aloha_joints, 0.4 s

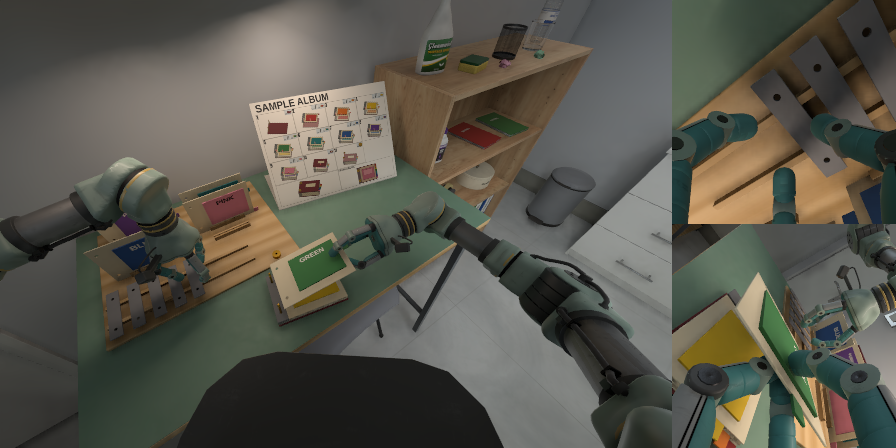R joints 54 26 -64 75 -69 89 125, 450 23 95, -44 88 -17, 74 46 49, 0, tips 0 -7 146, 9 6 147, -6 1 145. L joints 63 64 -66 116 -139 116 131, 419 343 55, 0 0 -100, -50 87 0, 45, tips 0 30 147, 26 -15 147, -27 -15 147. Torso joints 404. Base. Camera 106 6 559, 68 4 -73, 5 -100 0
[1.106, 1.116, -1.154, 2.029, -2.433, 2.024, 2.284, 0.31, 0.000, 0.030, 0.147, 0.026, -0.015, 0.147, -0.027, -0.015, 0.147, 0.946, 0.452, -1.118, 1.302, -1.203, 1.551, 2.187, 0.00, 0.000, -0.007, 0.146, 0.009, 0.006, 0.147, -0.006, 0.001, 0.145, 0.404, 0.000, 0.000, 0.000]

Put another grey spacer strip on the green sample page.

[1.083, 1.113, -1.156, 2.021, -2.438, 1.999, 2.284, 0.32, 0.000, 0.030, 0.147, 0.026, -0.015, 0.147, -0.027, -0.015, 0.147, 0.914, 0.440, -1.103, 1.309, -1.195, 1.522, 2.160, 0.14, 0.000, 0.011, 0.134, -0.018, -0.011, 0.126, 0.018, -0.010, 0.126, 0.404, 0.000, 0.000, 0.000]
